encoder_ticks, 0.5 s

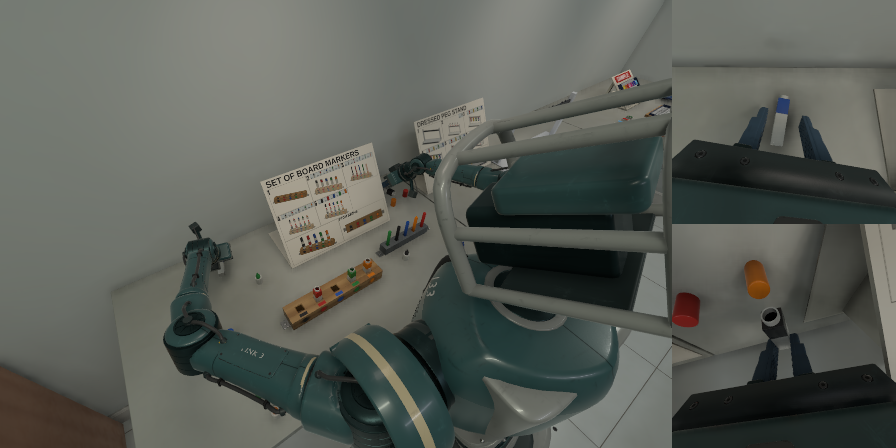R joints 72 46 -84 59 -94 38 6, 688 -349 68, 62 18 -76, -15 98 12, 18. L joints 78 39 -96 54 89 -39 2, 695 323 53, 55 -14 -82, -24 -97 0, 44. Torso joints 387. Base. Camera -17 331 811, 59 -38 -71, -54 -84 0
2871,2568,1087,2721,981,2475,2112,18,2937,2495,955,2666,3063,1607,2075,44,387,0,0,2048

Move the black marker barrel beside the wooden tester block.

2932,2731,1062,3022,990,2595,2086,13,2936,2494,955,2665,3063,1607,2076,44,388,0,0,2048
